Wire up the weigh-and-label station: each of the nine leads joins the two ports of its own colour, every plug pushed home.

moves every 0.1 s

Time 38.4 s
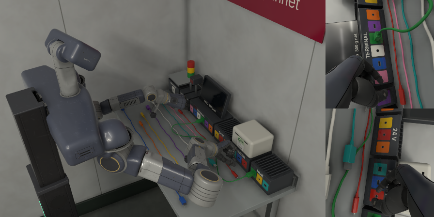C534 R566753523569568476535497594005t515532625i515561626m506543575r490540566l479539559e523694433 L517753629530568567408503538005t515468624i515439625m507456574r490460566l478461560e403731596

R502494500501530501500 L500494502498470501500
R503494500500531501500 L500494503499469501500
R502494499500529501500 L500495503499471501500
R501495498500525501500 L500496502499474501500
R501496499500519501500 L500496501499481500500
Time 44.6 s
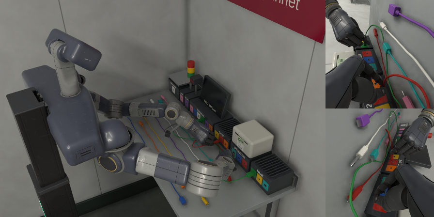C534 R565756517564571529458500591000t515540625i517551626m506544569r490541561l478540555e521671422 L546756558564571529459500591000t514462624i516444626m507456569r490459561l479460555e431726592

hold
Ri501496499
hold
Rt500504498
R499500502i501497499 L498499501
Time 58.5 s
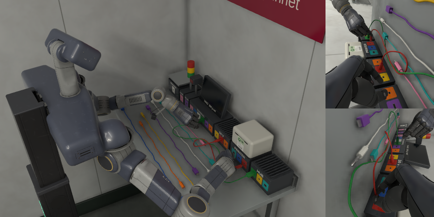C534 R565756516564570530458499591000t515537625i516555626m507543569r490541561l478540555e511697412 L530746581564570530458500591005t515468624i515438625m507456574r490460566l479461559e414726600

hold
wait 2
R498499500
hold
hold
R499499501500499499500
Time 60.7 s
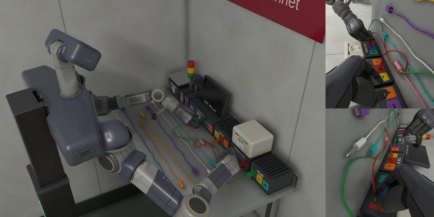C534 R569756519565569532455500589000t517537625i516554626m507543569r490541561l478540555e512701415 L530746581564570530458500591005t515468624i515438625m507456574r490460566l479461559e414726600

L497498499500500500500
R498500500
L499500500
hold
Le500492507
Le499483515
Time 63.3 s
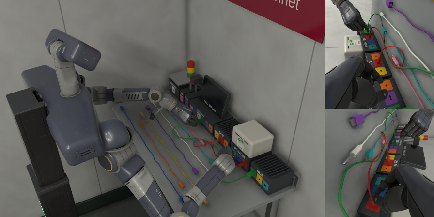C534 R563751517566569531458500591000t515538624i516554625m507543571r490541562l478540557e499720416 L527747586561571536449500586005t515468624i515438625m507456574r490460566l479461559e409716608

R480489504500516500500r500500502 L482501531500480499500
R485497512500521500500t500497500 L481502534500479500500e482512492
R488500517501523500500r500500502 L481502536500478500500
R490500517501525500500l501499501 L481502537500478500500
R490500515500527500500r500499501 L480502538500477500500
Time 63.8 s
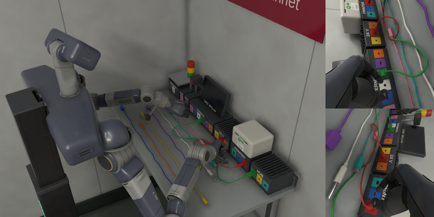C534 R556749523572569505494499600005t515532624i516561625m507543574r490541565l478540559e492732426 L516748606542571557419501559005t515468624i515438625m507456574r490460566l479461559e399724603

R489500515500528500500r500499501 L478501540501475500500
R489501516500529500500 L478501541501474500500
R489502517500529500500 L478502542500474500500
R490501517500529500500 L479502542500475500500
R490500517500529499500 L479502542500475500500e506504497
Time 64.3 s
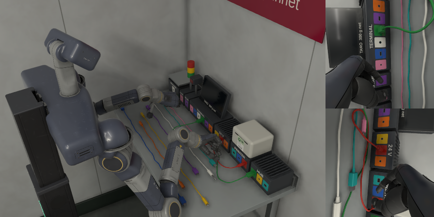C534 R550750530564570468546499589005t515532624i516561625m507543574r490540566l479539560e492739452 L504749630512571570401501515005t515468624i515438625m507456574r490460566l479461559e398732595

R490500517501529499500 L479502542501475500500e508501500
R490500517501528500500 L479501543501475500500e511499502
R490500516501527500500 L480501540500476500500e512497503
R491500515500524500500 L483500534500479500500e512495505
R493499512500520500500 L486500527501484500500e510494505
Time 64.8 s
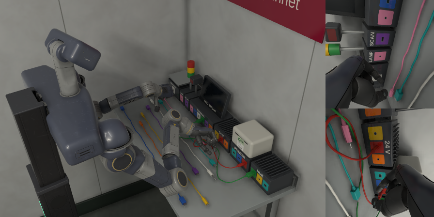C534 R544750539540570441584498555005t515532624i516561625m507543574r490540566l479539560e499731478 L492750652480571567405502470005t515468624i515438625m507456574r490460566l479461559e403731596

R494499507501514500500 L490500518501488500500
R496500503501508500500 L494499510501493500500
L498498503
L499499500500499500500
R500499499500500500500
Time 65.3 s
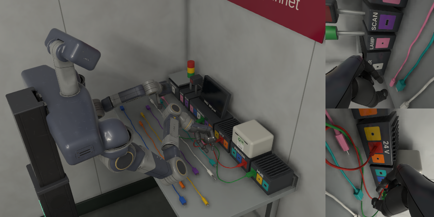C534 R542750541531571436591498542005t515532624i516561625m507543574r490540566l479539560e499728486 L489750658472571565409502459005t515468624i515438625m507456574r490460566l479461559e405730597

hold
hold
hold
hold
R500500497 L500498498
hold
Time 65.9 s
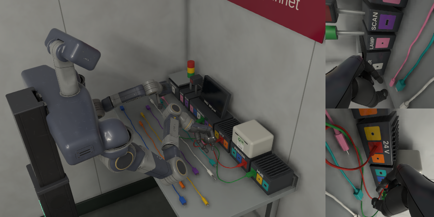C534 R542750541531570436591498542005t515532624i516561625m507543574r490540566l479539560e499728486 L489750658472571565409502459005t515468624i515438625m507456574r490460566l479461559e405730597

hold
R500499499
hold
R500500499 L500500498
R499507499 L500506498
R499516500 L500515498
R499524501 L500523498
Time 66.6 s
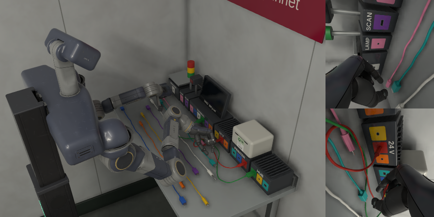C534 R542755541531570436591498542005t515532624i516561625m507543574r490540566l479539560e498729485 L489755658472571565409502459005t515468624i515438625m507456574r490460566l479461559e405731596

R499528500 L500528498
R500524499 L500524499
R501517497 L499516500
R500508497 L499508500
hold
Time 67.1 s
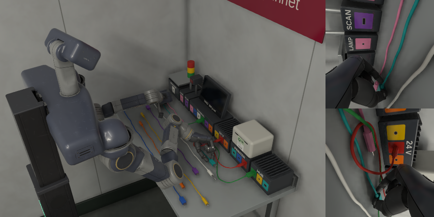C534 R542764541531570436591498542005t514532624i516561625m507543574r490540566l479539560e495731484 L489764658472571565409502459005t514468624i515438625m507456574r490460566l479461559e405733593

hold
Li500501500
Rt501502500i500498500 Lt501497500i500503500
Rt500504500i500496500 Lt501495500i501505500
hold
Rt501504500i501495500 Lt501495500i501506500
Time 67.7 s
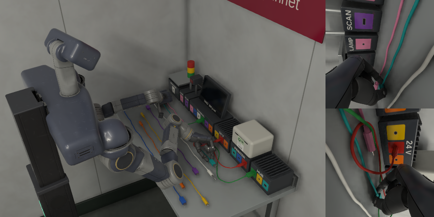C534 R542764541531570436591498542001t515536624i516559626m507543574r490540566l479539560e495731484 L489764658472571565409502459001t514464624i515440626m507456574r490460566l479461559e405733593

R500501498t501503500i501494500 Lt501495500i501507500
Rt501504501i501494500 Lt501500500i501508499
R500501498500500501500t500504500i501493499 Lt500499499
Rt500503500i500498499 Lt500496498i501507497m500500498r500500498l500500499
Rt500504498i501492497m500500499r500500499l500500499 Lt501494498i501505498m500500497r500500497l500500497
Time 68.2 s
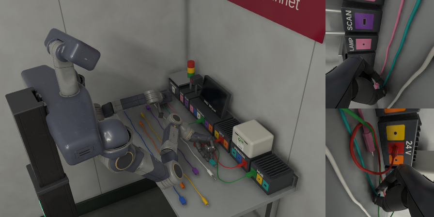C534 R543764541531571436591498542000t515538625i516557626m507543574r490540566l479539560e496731484 L489764658472571565409502459000t515463624i516444626m507456573r490460565l479461559e405733593

Rt501504498m500500497r500500498l500500498 Lt501493498i501506498m500500497
Rt501505498i502491498r500500497l500500497 Lt500495499m500500497r500500497
Rm500500497r500500497 Lm500500497r500499498l500499498
Ri501492498m500500497l500501498
hold
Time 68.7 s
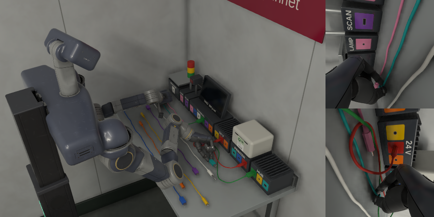C534 R543764541531571436591498542000t515537624i516555626m507544569r491540562l479539556e496731484 L489764658472571565409502459000t515462624i516444626m507456569r490459561l478460555e405733593

Rr499501498l500501498
R499501498 L499500499
R498496500 L500492496500501500500
R498490502500499500500 L501482493500504500500e496496506
R497481504500495500500 L502469486500511500500
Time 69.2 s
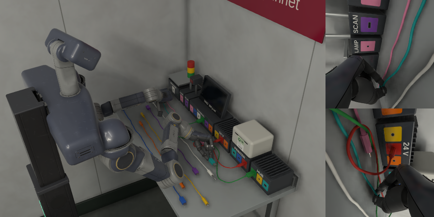C534 R542762542532571437590498543000t515537624i516555626m507544569r490541560l478540555e496731485 L490759656475571566407502463000t515462624i516444626m507456569r490459561l478460555e404733594

R495475504500491500500e508496496 L501462477500518500500
R496473502500487500500 L499469459500521500500
R500475496500484500500 L496480444500522501500
R505483484500482500500 L495487436500522501500e476511483
R511492473500482500500 L494489434500521500500e477509482
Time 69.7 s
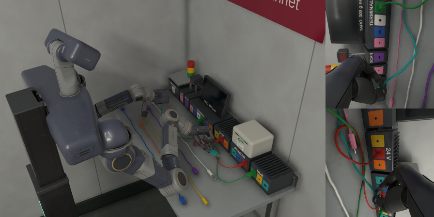C534 R543750539548570448574498567000t515537624i516555626m507544569r490541560l478540555e499732475 L489747630503570571400502503000t515462624i516444626m507456569r490459561l478460555e391736589

R513497467500482500500 L494491434500520500500e480508482
R514498465500482500500 L495491435500520501500
R514498465499482500500 L498492435500521501500
R515498465499482500500 L502494436499521501500
R515499465500482500500e472510459 L508495437499519501500
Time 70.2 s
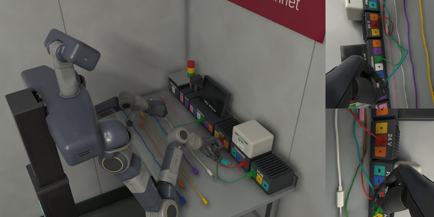C534 R551749522563570467547499588000t515537624i516555626m507544569r490541560l478540555e489742449 L490742595529570565409501540000t515462624i516444626m507456569r490459561l478460555e383739582

R515499464500482500500 L515497438500519501500
R515498464499482500500 L523498441500518500500
R516498464499482500500 L529500444499516500500
R516498464500481500500 L536502448499515500500
R516498464500481501500 L541503453500514500500
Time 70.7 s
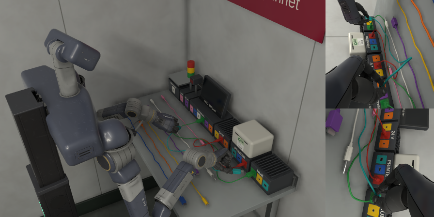C534 R560748504571570491513499599000t515537624i516555626m507544569r490541560l478540555e477742430 L506742564547571552425500567000t515462624i516444626m507456569r490459561l478460555e399739585

R515499464499482501500 L546504457500512500500
R515499464499482501500 L549505460500510500500e556483509
R515499465500481501500 L550505461500510499500e555480505
R515498466500481500500 L551505463500510499500e552479498
R516502473500483500500 L551506464499510499500e550478492
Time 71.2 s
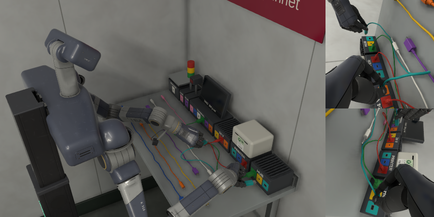C534 R569748485569571514480501598000t515537624i516555626m507544569r490541560l478540555e481728410 L533745541556571543440499580000t515462624i516444626m507456569r490459561l478460555e429730588

R517507481501484500500 L550507466499510499500e546477489
R516512493501486500500 L544514478500511499500
R514515501500489500500 L537520492500512499500
R510514505499492500500 L526521503499510499500
R507509505500495500500 L516516508499508499500
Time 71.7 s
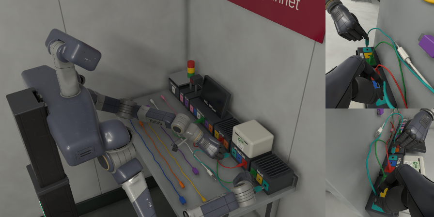C534 R577755483564571528460500591000t515537624i516555626m507544569r490541560l478540555e489724411 L554755533563571531456499590000t515462624i516444626m507456569r490459561l478460555e447720583

R502505503 L507509507
R500501500500500499500
hold
hold
R498499501 L499500501
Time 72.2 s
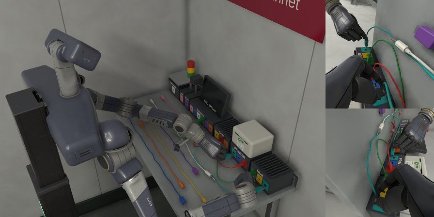C534 R578756483565571529459500591000t515537624i516555626m507544569r490541560l478540555e490724413 L555756534564571529458500591000t515462624i516444626m507456569r490459561l478460555e448719584

hold
hold
hold
hold
R500499500503499500500 L499500501499498492500
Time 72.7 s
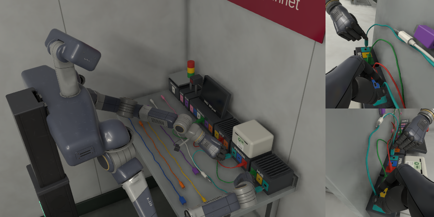C534 R578756484565570530459500591000t515537624i516555626m507544569r490541560l478540555e490724413 L555756534565570530458501591000t515462624i516444626m507456569r490459561l478460555e448719584

R501499500506499499500 L499501501498497486500
R500499500505500499500 L498500500498498489500
R500498501 L499499501499499495500
R504499503e508495501 L505499503
R510500505e513493502 L510500506
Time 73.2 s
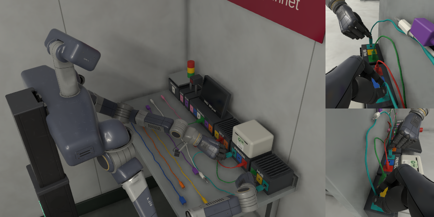C534 R580756485565568534458495591000t515537624i516555626m507544569r490541560l478540555e490725414 L557756535573562530456508589000t515462624i516444626m507456569r490459561l478460555e442725582

R511500505 L511500507
R511498505 L510499508
R515498505 L512499511
R518501506 L514502513
R522502506 L517502516
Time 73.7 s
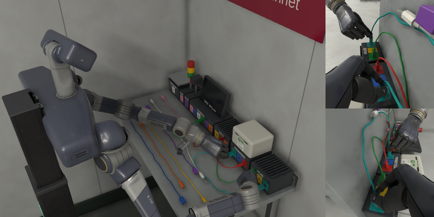C534 R581755487563569535457494590000t522540624i516556627m507544569r490541560l478540555e495723416 L560756536573562529457508590000t516462624i517445626m507456569r490459561l478460555e446720583

R525503505 L520502518
R525502503 L518503517
R522502499 L516502516501498499500
R511503494 L507502508
R500503489500503499500 L499502501
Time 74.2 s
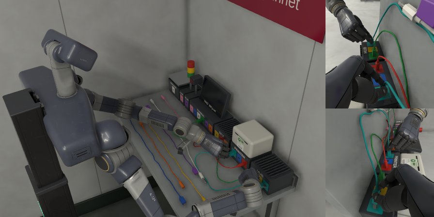C534 R583755489563569536456494590000t518542623i515568629m507544569r490541560l478540555e497723417 L560756536573562529457509590000t516462624i517445626m507456569r490459561l478460555e447720583

R499502489 L498501500
hold
L500500501
hold
hold
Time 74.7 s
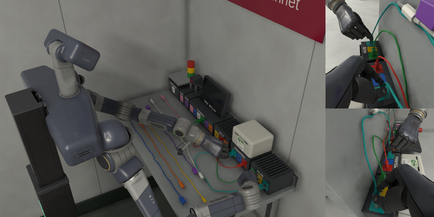C534 R582756487563569535457494590000t516539624i515564628m507544569r490541560l478540555e494724416 L560756536573562530456508589000t515463624i516445626m507456569r490459561l478460555e446722583

hold
R505498496 Lm500500499r500500499
R500494494t500502499i502485496r500500501l501500501 L497497498t500496499i500504499m499500500
R494489491t500499500i501491497m500500502r500500502l500500502e493497490 L493494497t500500499i500500499m500500503r500500502l500500501
R488484490499505499500t500496500i500498498m500500505r500501504l500500503 L488490495t500504500i499495500m500501504r500502503l500500502
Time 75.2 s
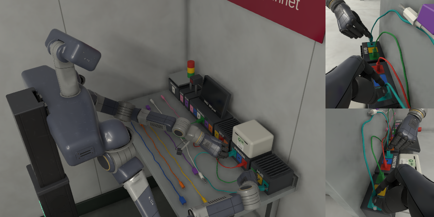C534 R580753484565568534459494591000t515537624i516554626m507543570r490541562l478540556e492724414 L559755535573562530456508589000t515462624i516446625m506456570r490459562l478460556e444723583

R484481493499508500500t500497500i499504499m500500505 L484486493t500506500i499492500m500501504r500502503
R494488500498516501500i499507500m500500502r500500502 L484483491500500502500m500500502r500500502l500500502
R507498507498522502500m500500501r500500502l500500501 L487483489501501505500m500499502r500500502
R513502509498523501500t500499500r500499501 L495487489501502507500i500499500
R512502508498520501500r500499501 L501492489501502508500r500500501l500500501
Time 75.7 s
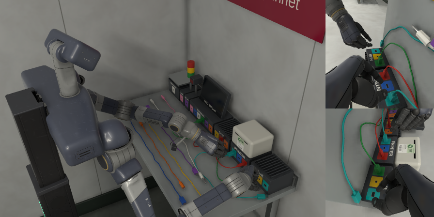C534 R582750485571570508491497600004t515533624i515561625m507543574r490541565l478540558e488724411 L553747530568567530457504590005t515468624i516439625m506456574r490461565l478460558e445722583

R508501506499515501500r500499501l501499501 L502494491501502507500l501501502
R505499504500510500500e505499504 L500495494501501505500e512486500
R501499502500506499500e503499502
hold
R498499500500500500500
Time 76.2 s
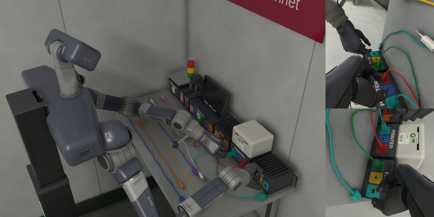C534 R584750486571571498505498600005t515533624i515561625m507543574r490540566l479539559e490724413 L554746528564571530458500591005t515468624i516439625m506456574r490460566l479461560e450717583

hold
hold
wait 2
R498499501
R498499502 L498499501
hold
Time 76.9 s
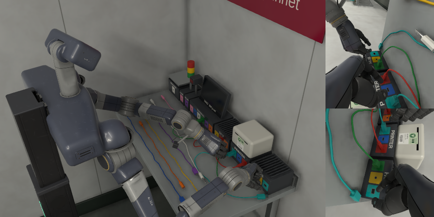C534 R584750486571571499504498600005t515533624i515561625m507543574r490540566l479539559e490724413 L554746528564571530458500591005t515468624i516439625m506456574r490460566l479461560e450717583

L498500501
hold
hold
R496507498500498500500
R493515496500497500500
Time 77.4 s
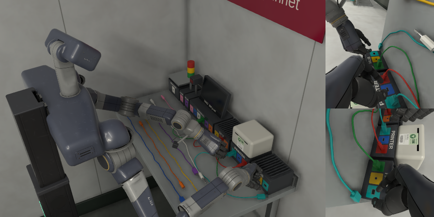C534 R584752486570571499503498600005t515533624i515561625m507543574r490540566l479539559e489725413 L554746528564571530458500591005t515468624i516439625m506456574r490460566l479461560e450717583

R491523494500496500500
R490528493500495500500
R495524496
R500516499
R500508500
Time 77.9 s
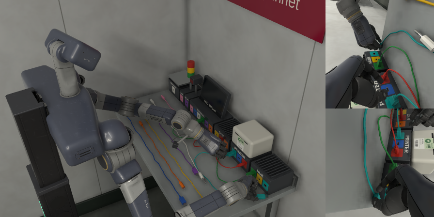C534 R581764484570571503498498600005t515533624i515561625m507543574r490540566l479539559e484729413 L553746528564571530458500591005t515468624i516439625m506456574r490460566l479461560e450717583

hold
hold
hold
Rt501505500i500496500
hold
Rt501505500i500495500
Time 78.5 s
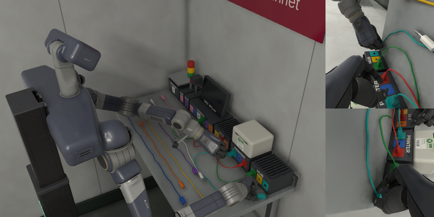C534 R581764484571571503497498600000t514536624i516560626m507543574r490540566l479539559e484729414 L553746528564571530458500591005t515468624i516439625m506456574r490460566l479461560e450717583

Rt501505500i501494500
Rt501505500i501494500
Rt500505500i501493499
R500501500499500500500t501503499i501494498
Rt501506498i502490497m500500498r500501498l500500498
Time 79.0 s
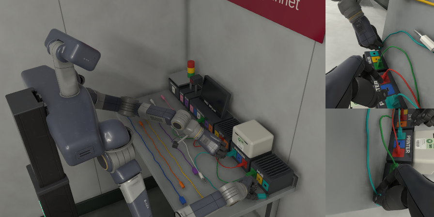C534 R581764484571571503497498600000t515539625i516557626m507543574r490540566l479539559e484729414 L553746528564571530458500591005t515468624i516439625m506456574r490460566l479461560e450717583

Rm500500497r500500497
Rm500500497l500500497
R499501499m500500497r500500497
hold
hold
R494492499m500500499r500501498l501501499
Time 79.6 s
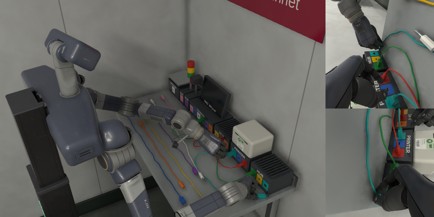C534 R581764484571571503497498600000t515539625i516556626m507544569r490540562l478539556e484729414 L553746528564571530458500591005t515468624i516439625m506456574r490460566l479461560e450717583

R488481497500499500500
R482466496500495499500e497489485
R478460495499490500500
R481470494498483500500
R489485495499478500500
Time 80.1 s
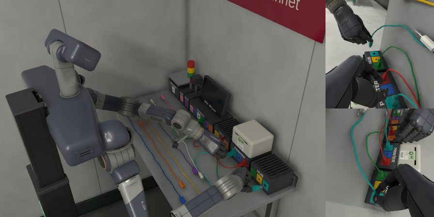C534 R573750482570571513482500598000t515539625i517556626m507544569r490541561l479540555e482723406 L553746528564571530458500591005t515468624i516439625m506456574r490460566l479461560e450717583

R502501499499479500500
R511513505500484500500
R513518507500491500500
R511516506500496500500
R506508504
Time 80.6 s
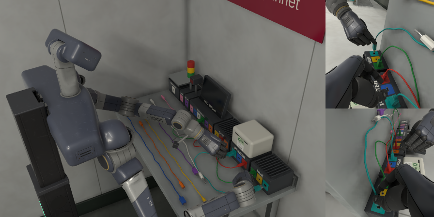C534 R577755484564571529458500591000t515539625i517556626m507544569r490541561l479540555e490722410 L554746528564571530458500591005t515468624i516439625m506456574r490460566l479461560e450717583

hold
hold
hold
R499499499503500499500
R499499498507500498500
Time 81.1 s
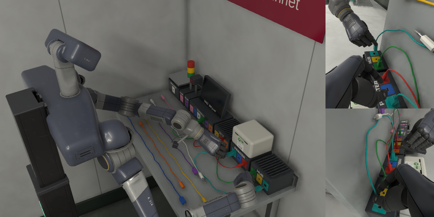C534 R578756484565570531458498591000t515539625i517556626m507544569r490541561l479540555e490723411 L554746528564571530458500591005t515468624i516439625m506456574r490460566l479461560e450717583

R499499499506500498500
R500499500
R505499503
R510499506
R512499506e515493505
